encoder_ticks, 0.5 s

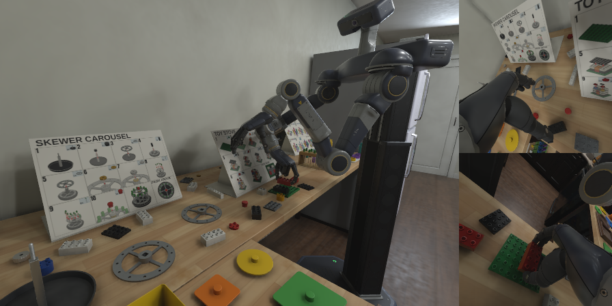R joints 15 54 -86 77 90 -79 -81, 345 40 55, -1 -2 -100, -74 67 -1, 57, tips 15 12 125, 24 84 126, 7 84 125, -10 43 56, -22 42 50. L joints 4 34 -2 105 2 -102 -1, 531 209 222, 0 0 -100, -100 0 0, 96, tips 15 12 123, 21 -106 124, 4 -106 125, -13 -107 122, -28 -104 102. Torso joints 629. Base. Camera 634 961 373, -4 -98 -21, -100 3 2
2223,2666,1074,2925,3078,1148,1131,57,15,12,125,24,84,126,7,84,125,-10,43,56,-22,42,50,2089,2439,2031,3238,2072,888,2037,96,15,12,123,21,-106,124,4,-106,125,-13,-107,122,-28,-104,102,629,0,0,2048

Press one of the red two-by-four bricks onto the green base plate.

2215,2644,1068,2890,3064,1164,1103,43,17,45,117,23,66,124,5,67,121,-10,42,56,-21,41,51,2089,2439,2031,3238,2072,888,2037,96,15,12,123,21,-106,124,4,-106,125,-13,-107,122,-28,-104,102,629,0,0,2048
